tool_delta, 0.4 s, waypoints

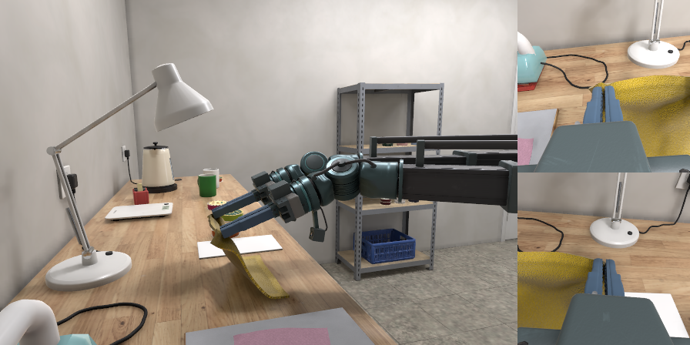R -95 191 697, -92 35 -17, -18 0 98, 3. L -61 191 570, -92 35 -17, -18 -1 98, 3. Camera 1228, 0 15 99, 100 2 0

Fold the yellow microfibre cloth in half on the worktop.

R562498481500532499499 L561496481500532500499
